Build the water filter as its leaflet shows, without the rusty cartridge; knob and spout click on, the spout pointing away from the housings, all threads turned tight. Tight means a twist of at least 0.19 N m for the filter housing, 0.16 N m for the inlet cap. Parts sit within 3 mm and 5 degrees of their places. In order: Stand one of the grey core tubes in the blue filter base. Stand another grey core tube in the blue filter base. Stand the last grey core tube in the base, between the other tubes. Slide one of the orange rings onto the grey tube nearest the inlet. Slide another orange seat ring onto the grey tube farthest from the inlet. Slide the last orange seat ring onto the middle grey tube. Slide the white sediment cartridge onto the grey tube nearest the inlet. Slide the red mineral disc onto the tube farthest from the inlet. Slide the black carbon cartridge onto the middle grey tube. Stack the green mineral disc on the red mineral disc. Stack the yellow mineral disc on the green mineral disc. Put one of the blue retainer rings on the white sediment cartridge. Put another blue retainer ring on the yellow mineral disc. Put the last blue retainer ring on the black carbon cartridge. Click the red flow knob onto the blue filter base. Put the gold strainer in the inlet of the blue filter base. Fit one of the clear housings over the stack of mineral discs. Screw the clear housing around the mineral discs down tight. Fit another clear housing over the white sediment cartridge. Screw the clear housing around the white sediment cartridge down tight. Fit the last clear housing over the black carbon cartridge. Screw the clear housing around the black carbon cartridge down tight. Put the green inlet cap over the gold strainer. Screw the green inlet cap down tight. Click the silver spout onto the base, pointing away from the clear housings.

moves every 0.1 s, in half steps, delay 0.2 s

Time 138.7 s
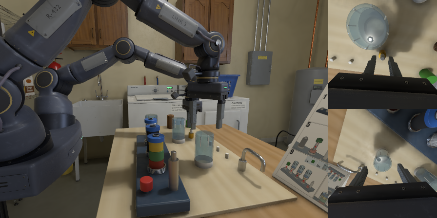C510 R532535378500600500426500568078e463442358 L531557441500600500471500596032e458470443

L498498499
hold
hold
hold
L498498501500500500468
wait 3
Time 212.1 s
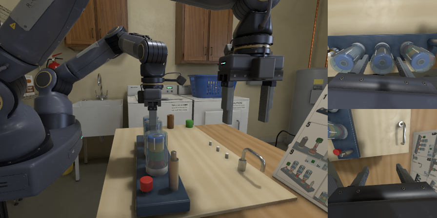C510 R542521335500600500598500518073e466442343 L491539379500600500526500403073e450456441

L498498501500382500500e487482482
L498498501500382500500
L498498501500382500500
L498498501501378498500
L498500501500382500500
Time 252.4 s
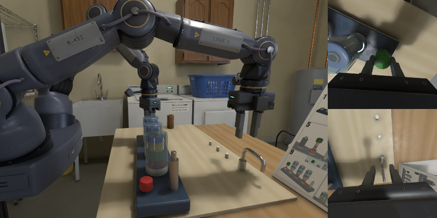C510 R559541368499600507598500518037e483467356 L485550423501600500473500596040e433438448

L494502500500620500500
L493502502500622500500
L495502503500622500500
L495502503502622501500
L495502503502620501500
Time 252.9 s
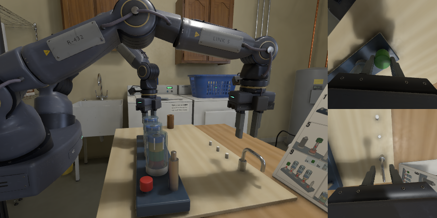C510 R559541368499600507598500518037e483467356 L485551422501600500573500569040e434442458

L495502503500620500500
L497502503500620500500
L497502503502618501500
L497502503501620498500
L497502503501620498500
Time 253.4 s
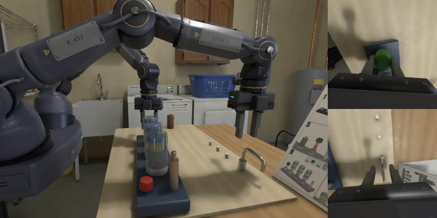C510 R559540368499600507598500518037e483467356 L484551422500600499595500468040e436448466

L497502503500624500500
L499502504500622500500
L499502502501620498500
L499502502501622498500e508534529
L499502502500614500500
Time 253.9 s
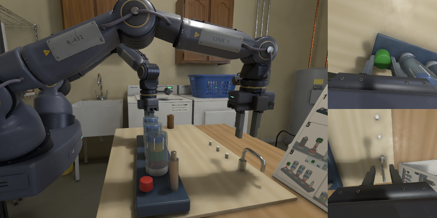C510 R559540368499600507598500518037e483467356 L484551422500600500517500401040e438454473

L499500502500574500500
L498500501501530498500
hold
hold
L498500499500500500515
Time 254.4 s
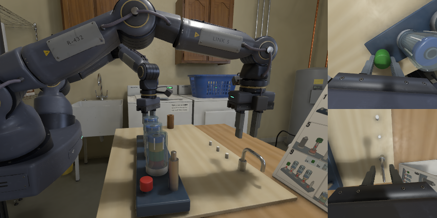C510 R559541368499600507598500518037e483467356 L484551423500600500453500412040e439458477

hold
hold
hold
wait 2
L498500499500492500500
L498498499500454500500
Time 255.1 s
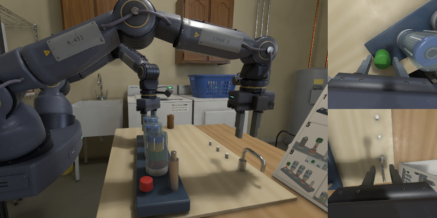C510 R559541368499600507598500518037e483467356 L484551423500600500453500412055e439458477

L498498499500410500500
L499498502501388498500
L498498501500384500500
L498498499500384500500e495480480
L498498499500382500500
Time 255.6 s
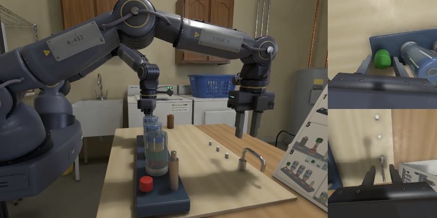C510 R559540368499600507598500518037e483467356 L484551423500600500514500401055e437453472

L498498499500384500500
L498498499500382500500
L498498499500384500500
L498498501500382500500
L498498501500386500500
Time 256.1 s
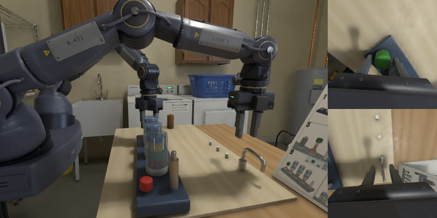C510 R559540368499600507598500518037e483467356 L484551422500600500589500454055e436448467

L498498499500386500500
L498500499500384500500
L498498499500382500500
L498498501500384500500
L498498499500382500500
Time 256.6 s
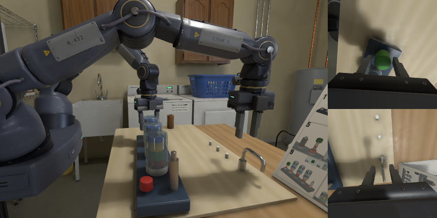C510 R559541368499600507598500518037e483467356 L484551423500600500578500562055e434442456

L498500499500384500500
L498500499500384500500e499492468
L498498501500386500500
L498498501500382500500
L498498499500382500500
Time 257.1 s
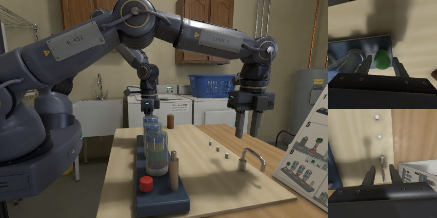C510 R559541368499600507598500518037e483468356 L484551423500600500485500599055e432438447

L498500499498384499500
L498500499500384500500
L498498501500384500500
L498498499500382500500
L498498499500384500500
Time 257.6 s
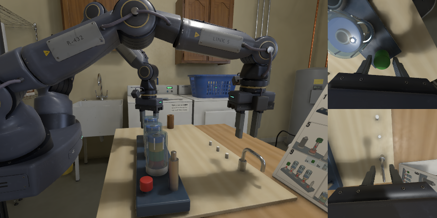C510 R559541368499600507598500518037e483468356 L484551423500600500406500535055e431436436

L498500499500384500500
L498498501500386500500
L498500501500384500500
L498498499500392500500
L498498499501430498500
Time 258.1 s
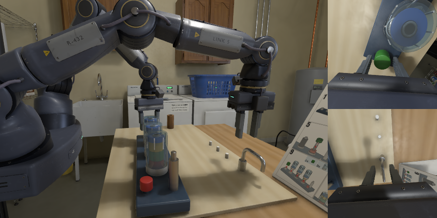C510 R559541368499600507598500518037e483468356 L484551423500600500423500437055e429436423

hold
hold
hold
L498500501500500500460
L498500501500500500460
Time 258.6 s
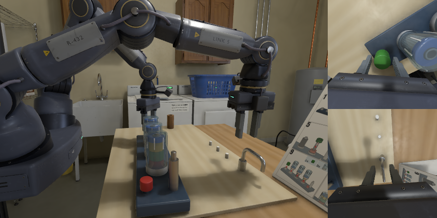C510 R559541368499600507598500518037e483468356 L484551423500600500455500411055e429436419

L498498501500500500460
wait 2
L498500499500500500460
L498500499500500500490
L498500499500500500490
L498500501500526500490
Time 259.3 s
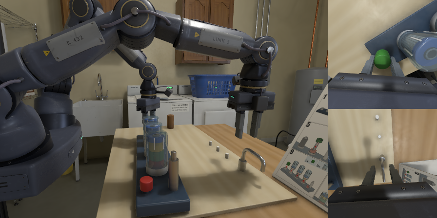C510 R559540368499600507598500518037e483468356 L484551423500600500455500411040e429436419

L498500501500570500500e510498538
L498502501500602500500
L498502501500614500500
L498502499500614500500
L498502499500614500500
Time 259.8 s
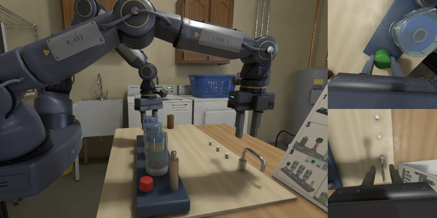C510 R559541368499600507598500518037e483467356 L484551423500600500411500454040e430435427

L498502499500616500500
L496502499500614500500
L496502501500614500500
L496502501500616500500
L496502501500614500500
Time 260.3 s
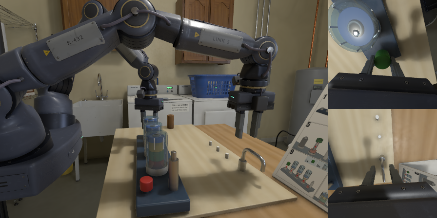C510 R559541368499600507598500518037e483467356 L484551423500600500415500553040e431436439

L496502501500616500500
L496502501500616500500
L496502501500616500500
L496502501500614500500
L496502501500614500500
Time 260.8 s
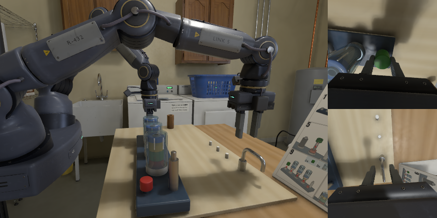C510 R559541368499600507598500518037e483467356 L485551422500600500503500600040e433439449

L496502501500614500500
L495502503500616500500e511524543
L495502503500616500500
L495502503500616500500
L495502503500614500500
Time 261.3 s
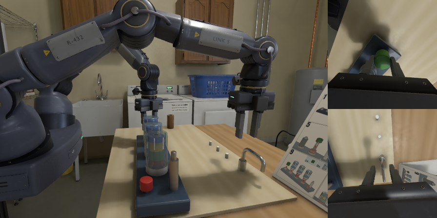C510 R559541368499600507598500518037e483467356 L484551422500600500587500549040e435444459

L497502503500614500500
L497502503500616500500
L497502503500616500500
L497502503500614500500
L497502503500616500500
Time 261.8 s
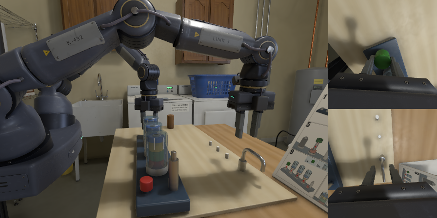C510 R559540368499600507598500518037e483467356 L484552422500600500587500450040e437449467

L497502503500616500500
L498502501500614500500
L498502501500604500500e508532529
L498502501498592499500
L498502501498582499500
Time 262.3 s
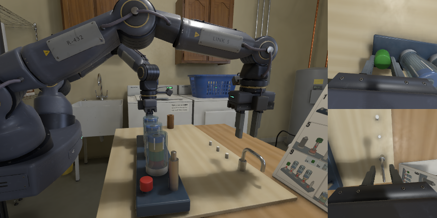C510 R559540368499600507598500518037e483467356 L484552422500600500504500400040e438456474

L498502501500572500500
L496502501500552500500
L496500501500526500500
L495500503
hold
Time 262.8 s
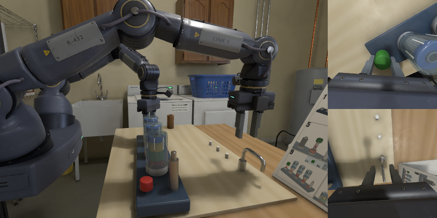C510 R559541368499600507598500518037e483467356 L485552422500600500455500410040e439459477

hold
R496522501502498501500 L495500503500506500515
R494546500504496501500
R494562498
R496560499502498499500
R496558501
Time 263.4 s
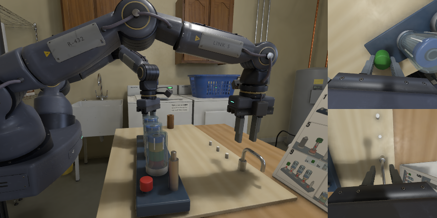C510 R559547368498600508598500520037e484470355 L484552422501600499454500411040e439459477

R498548501
R498530499
hold
hold
L498500499
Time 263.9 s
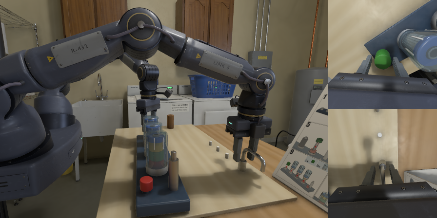C510 R559559368498600509598500521037e486474355 L484552423500600500453500412054e439459478

hold
hold
hold
L499498498
hold
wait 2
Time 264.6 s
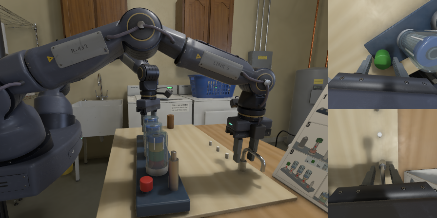C510 R559559368498600509598500521037e485474355 L484552422500600500453500412054e439459477

R498498499500500500464 L498474501
L493450504500496500500
L471438515500484500500
L445440524500472500500
L426444535502462501500
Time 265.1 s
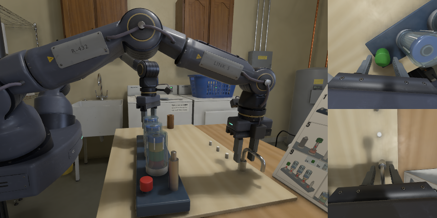C510 R559559368498600509598500521023e486474355 L484546423501600500455500411054e434454478

L416450540499456502500
L413452544499454502500
L413452544500452500500
R496498501500502500500 L413452542500454500500
L416456538499456502500
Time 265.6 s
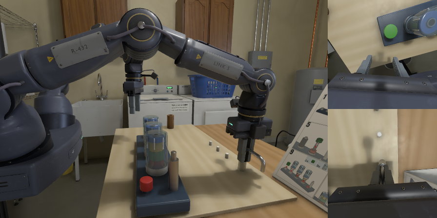C510 R559559368498600509598500521009e486474355 L464532433501600500489500401054e408438481

R496498501500500500500 L433464531499464502500
R498494499 L452474522499474502500
R498476499 L474486511499486502500
R494454498
R484438491 L496498501
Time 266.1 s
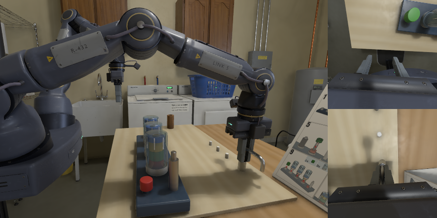C510 R559558368499600508598500520009e485473356 L448523441501600500521499402054e385428474

R466434482498500499500
R440434464
R414440451496502501500
R404446441494502500500
R402448443494502500500e423410480
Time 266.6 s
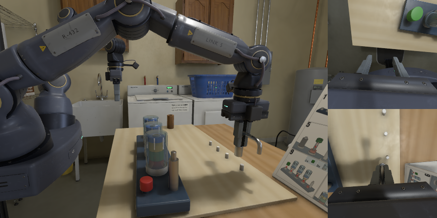C510 R550543362499600508598499520009e475454352 L447523441500600499522499402054e385428474

R402448441496504501500e422420476
R401446440496504501500
R401446440494502500500
R404448441494502500500
R412456446496502501500
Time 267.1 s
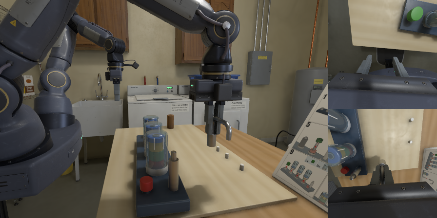C510 R525530348500600504598499517009e453432344 L447523441500600499522500402054e385428474

R422470453496502501500
R447496468
R472520482498502501500
R490522493
hold
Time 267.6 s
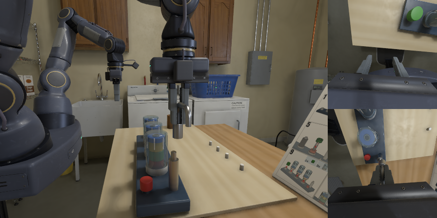C510 R506523337501600501599499516009e439425335 L447523441500600500522500402054e385428474

hold
hold
hold
hold
R497510497496500499500
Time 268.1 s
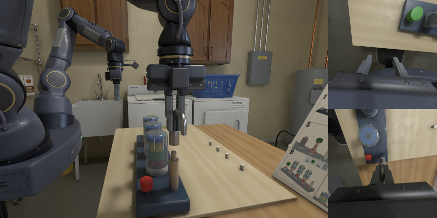C510 R505526336500600500599500516009e439425335 L447523441500600500522500402054e385428474

R495520496494500498500
R494526498
R498524499
R498522499
R498518499500500500500
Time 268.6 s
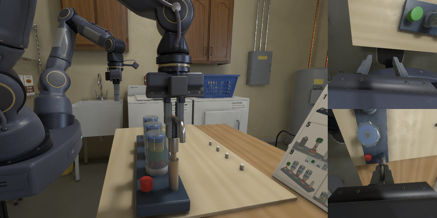C510 R505530336501600497599500516009e441426337 L447523441500600500522500402054e385428474

hold
hold
R498500501
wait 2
R498508501
R498518501
